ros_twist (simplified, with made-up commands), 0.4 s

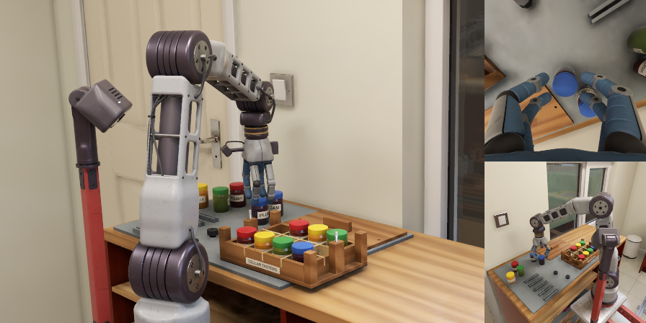R 712 219 80, 0 0 -100, 38 92 0, 48, tips 19 -32 146, 18 32 146, -18 32 146, -18 -32 146. Base. Camera -418 -1314 601, 56 80 -22, 81 -59 -5

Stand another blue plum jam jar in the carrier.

twist: {linear: {x: 0.000, y: 0.000, z: -0.029}, angular: {x: 0.00, y: 0.00, z: 0.00}}
gripper: {position: 0.036}
thumb: {thumb_x: 0.000, thumb_y: 0.008, thumb_z: 0.000}
index: {index_x: 0.000, index_y: -0.009, index_z: 0.000}
middle: {middle_x: 0.000, middle_y: -0.008, middle_z: 0.000}
ring: {ring_x: 0.000, ring_y: 0.012, ring_z: 0.000}
cmd_vel: {linear: {x: 0.000, y: 0.000}, angular: {z: 0.000}}
